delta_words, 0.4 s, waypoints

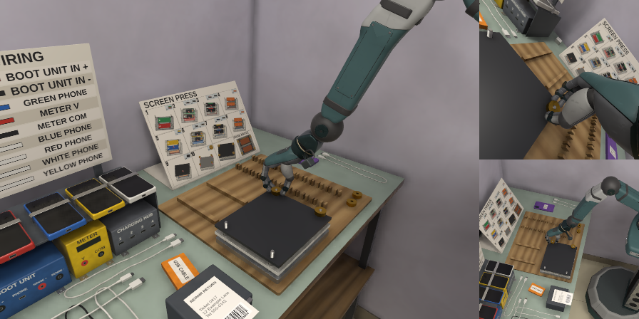R 107 478 750, 1 100 2, -85 0 53, 23, tips 19 25 124, 25 64 125, 6 62 125. Base. Camera 563, 0 46 89, 100 -1 0

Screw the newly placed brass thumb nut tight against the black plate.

R right 2 away 2 tipaway 0 open 12t497497500i499507500m500509500
